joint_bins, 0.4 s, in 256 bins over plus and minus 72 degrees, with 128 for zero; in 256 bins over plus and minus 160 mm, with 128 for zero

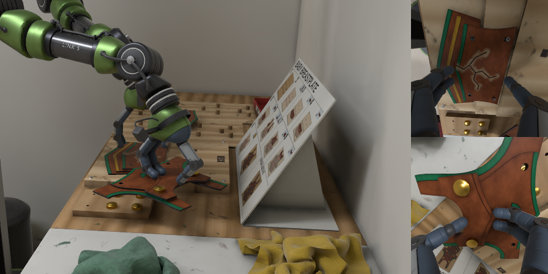R joints 21 -6 89 -18 -44 -153, 455 -390 50, 3 -3 -100, -78 63 -4, 39, tips 0 -28 129, 12 29 131, -12 29 131. L joints -56 8 72 -37 -58 -115, 383 -132 36, 0 0 -100, 100 -8 0, 90, tips 0 54 146, 12 -53 147, -12 -53 147. Torso joints 832. Base. Camera 465 -1261 453, 6 94 -33, 100 -5 4

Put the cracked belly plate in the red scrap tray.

128 128 128 128 128 128 50 128 128 128 128 128 128 128 128 128 128 128 126 128 130 129 182 128 128 128 128 128 128 128 128 128 128 128 128 128
